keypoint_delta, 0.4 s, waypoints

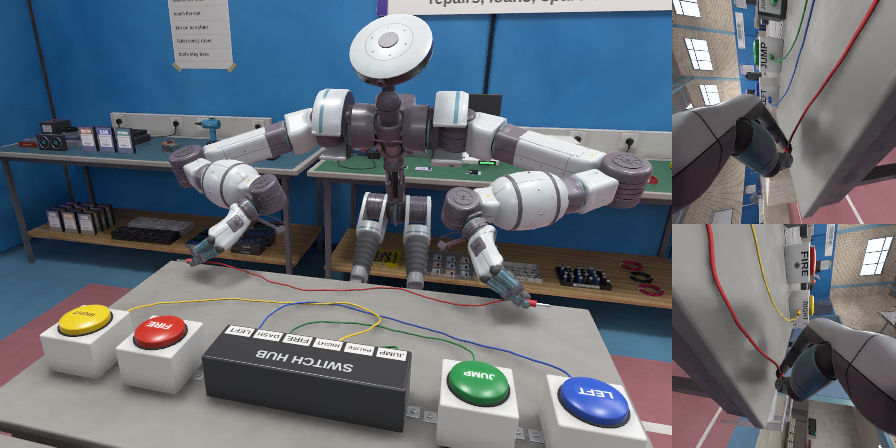R -365 521 1098, -78 62 10, -19 -7 -98, 0, tips 21 42 153, 24 71 155, 9 54 87. L 408 520 890, 72 62 -31, 34 8 94, 0, tips 21 -43 152, 25 -72 154, 9 -53 89. Camera 567, 0 36 93, 100 0 0

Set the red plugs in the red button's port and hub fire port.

R517471478492498443504497443t501510497i501490496m500500493 L415470504481497453471497458t502488496i501511496m500500493
